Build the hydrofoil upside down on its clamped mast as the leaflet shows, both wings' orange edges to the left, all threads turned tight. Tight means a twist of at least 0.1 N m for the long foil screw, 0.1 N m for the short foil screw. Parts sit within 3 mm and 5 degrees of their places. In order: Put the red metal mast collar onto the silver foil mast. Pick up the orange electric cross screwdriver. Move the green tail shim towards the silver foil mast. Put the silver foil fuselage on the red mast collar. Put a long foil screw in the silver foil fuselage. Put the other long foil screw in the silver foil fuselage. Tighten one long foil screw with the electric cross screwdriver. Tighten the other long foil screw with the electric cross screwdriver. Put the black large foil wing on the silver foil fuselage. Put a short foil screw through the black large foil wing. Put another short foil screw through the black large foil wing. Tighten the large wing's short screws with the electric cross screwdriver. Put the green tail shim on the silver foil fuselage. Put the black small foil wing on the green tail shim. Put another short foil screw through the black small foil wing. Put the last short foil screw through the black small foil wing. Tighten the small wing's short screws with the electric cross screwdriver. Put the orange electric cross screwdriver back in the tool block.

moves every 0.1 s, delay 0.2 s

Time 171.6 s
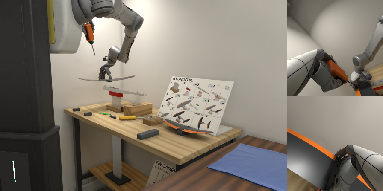C510 R427546666499600503434497575104t508484630i525615633m507615635r489613631e482452580 L407463633515592537446539425036t514476634i526424635m507423636r488433631e303395580

R507515504t496514502 Lt502464487r500498500
R504512501500501500500t496514502r502494502 Lt502464487
R501506498t496514502 Lt502464487r500499500
Rt497514502 Lt502464487r500502499
R499497497501500500500t497514502 Lt502464487r500503499
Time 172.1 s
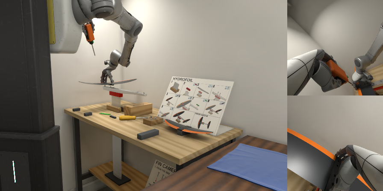C510 R430553668498600503436497577104t508484630i525615633m507615635r489613632e481459580 L407463633515592537446539425036t514476634i526424635m507423636r488433631e303395580

R500497498t497514502 Lt502464487
Rt497514502 Lt502464487r501501500
Rt497514502 Lt502464487r501500501
R500498498t497514502 Lt502464487
R500500498t497514502 Lt502464487r500498500
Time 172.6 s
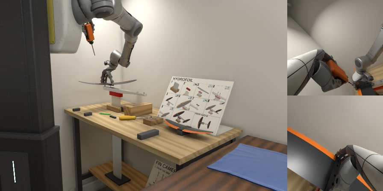C510 R430553668498600504436496577104t508484630i525615633m507615635r489613632e481459580 L407463633515592537446539425036t514476634i526424635m507423636r489434631e303395580

R499502498t497514502 Lt502464487m500515494r500497500
R499503498t497514502 Lt502464487r500498500
R500503498t497514502 Lt502464487i497520494r500502500
R501503498t497514502 Lt502464487m499515495r500503499
R500504498t497514502i498487503 Lt502464487r500501500
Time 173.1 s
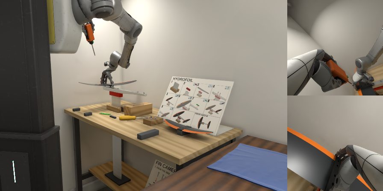C510 R430555668498600504436496576104t508484630i525615633m507615635r490613632e480462580 L407463632515592537446539425036t514476634i526424635m508423636r489433631e303395580

R500503498t497514502 Lt502464487r500498501
R500505498t497515502 Lt502464487r500499501
Rt497515502 Lt502464487r500499500
R500497498t497515502r501494501 Lt502464487r500498500
R500497498501500501500t497515502 Lt502464487
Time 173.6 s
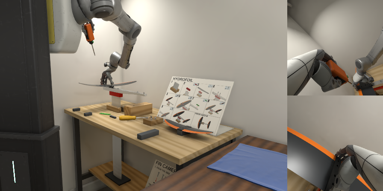C510 R429556668499600503436497576104t508484630i525615633m507615635r490613632e479463580 L407463632515592537446539425036t514476634i525424635m507423636r488433631e303395580

Rt497514502 Lt502464487r500501500
Rt497515502 Lt502464487r500502499
Rt497514502m499489501 Lt502464487r500501500
Rt497514502 Lt502464487r500499500
R501499498t498508501i499493502m499494501r501497501 Lt502464487
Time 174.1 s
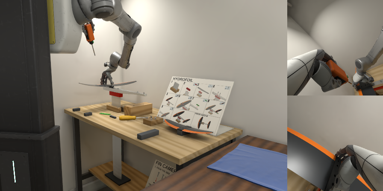C510 R429556668499600503435497576104t508484630i525615633m507615635r489613632e479462580 L407463632515592537446539425036t514476634i525424635m507423636r488434630e303395580

Rt500501500i500499500m500499500r500499500 Lt502464487
Rt500499500i500501500m500501500r500501500 Lt502464487r501501500
Rt500499499m500501499r500501499 Lt502464487r501502500
Rt500499499i500501499 Lt502464487r500501500
Rm500501499r500502499 Lt502464487r500499500
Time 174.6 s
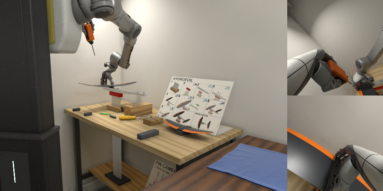C510 R430556668499600503436497576104t508482629i525617633m507617634r489614632e479462580 L407463632515592537446539425036t514476634i525424635m507423636r489434631e303395580

Rt500496498i500504497m500504497r500505498 Lt502464487r500498501
Rt499493498i500508495m500510493r500508495 Lt502464487r500499500
Rt499489496i499511493m500511492r500511492 Lt502464487
Rt499493498i499509494m500509493r500507494 Lt502464487
Rt500497498r500508494 Lt502464487r500501500
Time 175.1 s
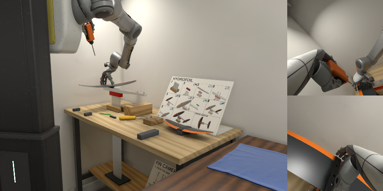C510 R430556668499600503436497576104t507474626i525625627m507626627r489623626e480462580 L407463632515592537446539425036t514476634i525424635m507423636r488433631e303395580

Ri500502498r500506496 Lt502464487
R500494498t500497498 Lt502464487
R501485499 Lt502464487r500499500
R504475502 Lt502464487m499515494r500498500
R510471506 Lt502464487r501499500
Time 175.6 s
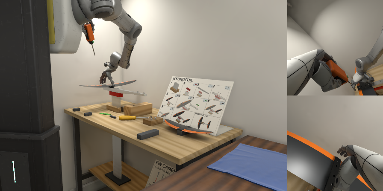C510 R430554668499600503436496577104t507472625i525630623m507631623r489631620e480460580 L407463633515592537446539425036t514476634i525424635m507423636r488433631e303395580

R513473508 Lt501464487r501501500
R514479508 Lt501464487r500502500
R510486506 Lt501464487r500501500
R505493502 Lt501464487r500499500
R501497499 Lt501464487r500498501
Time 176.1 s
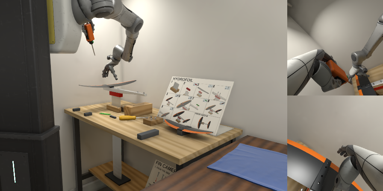C510 R435543672499600503436496576104t507471625i525630623m507631623r489631620e482454580 L407463632515592537446539425036t514476634i525424635m507423636r488434631e303395580

Lt501464487r500499500
Lt501464487
Lt501464487
Lt501464487r500501500
Ri500500501 Lt501464487r500502500
Rt500503502i500496504m500498502r499492503 Lt501464487r500501500
Rt501510505i500487509m500492506r498461505 Lt501464487r500498500
Rt502515507i501487509m500486509r499423482 Lt501464487
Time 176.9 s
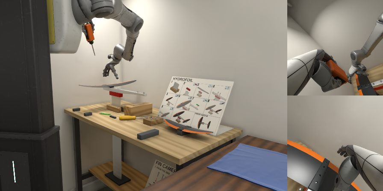C510 R435542673499600503436497576104t507471625i525630623m507631623r489631620e482454580 L407463632515592537446539425036t514476634i525424635m507423636r488434631e303395580

Rt502515506i501488507m500485509r501428459 Lt501464487r501500500
Ri501492504r501460454 Lt501464487r501503500
Lt501464487
Rr501498491 Lt501464487r500499500
Rr501500493 Lt501464487r500496501
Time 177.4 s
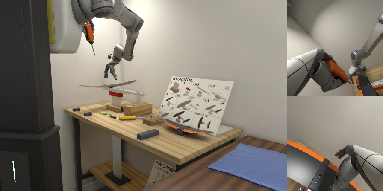C510 R435542673499600503436497576104t509490633i526613635m507613635r488544580e482454580 L407463632515592537446539425036t514476634i525424635m507423635r489434631e303395580

R504499494500501500500t501506501i500497501m500496501 Lt501464487r500498500
R511499484500502500500t501509501i500494500m500493500r500500497 Lt501464487r500501500
R521499472500503500500t502511501i500491500m500490500 Lt501464487
R530499459500505501500t502510500i500491499m500490500 Lt501464487
R535499451500506501500t502510500i500491500m500490500 Lt501464487r500499500
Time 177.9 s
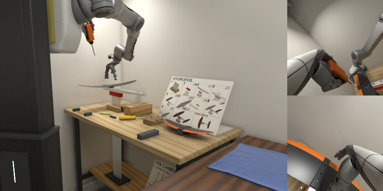C510 R438542669499600503437497578093t510498634i526606636m507607635r489544571e489449578 L407463633515592537446539425036t514476634i525424635m507423636r489433631e303395580

R537499446500506501500t502510500i500490500m500489500 Lt501464487
R536500443500506500500t502511500i500490500m500489500 Lt501464487
R535500442499506500500t502510500i500490500m500489500 Lt501464487r500501500
R534500442499506500500t502510500i500490500m500490500 Lt501464487
R533500442499506500500t501509500i500489500m500490500 Lt501464487
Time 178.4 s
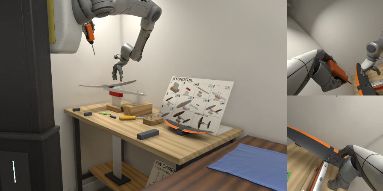C510 R456542644498600505446495584059t513514634i526590635m507590635r489544572e513438563 L408463632515592537446539425036t514476634i525424635m507423636r488433631e303395580

R533501441499506500500t501509500i500489500m500489500 Lt501464487r500499500
R532501441499506501500t501509500i500489500m500489500 Lt501464487
R533501441499507501500t500500499i500499500m500499500e531494457 Lt501464487
R533501441499507500500t500507498i499496499m500496498r500500498e527493457 Lt501464487r501501500
R532501441499506500500t500501500i500497500m500497500r500500499 Lt501464487
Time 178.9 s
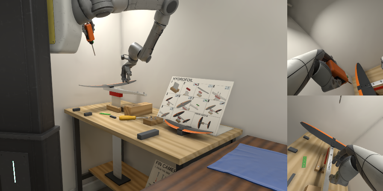C510 R471542618498600505455494589031t515527634i526575636m507574636r489544572e528434547 L408463632515592537446539425036t514476634i525424635m507423635r488433631e303395580

R532502440499506500500i500496500e528504443 Lt501464487
R532502441499506500500t500501501i500498500m500498501r500500501e527511434 Lt501464487r500499500
R533503442499507500500t500504499i500498499m500498499e522511432 Lt501464487
R535509445500507500500t501512497i499494498m500494497r500500498 Lt501464488i498519495
R536520451500508501500t500500501i500500501m500500501r500500501 Lt501464488r500501500
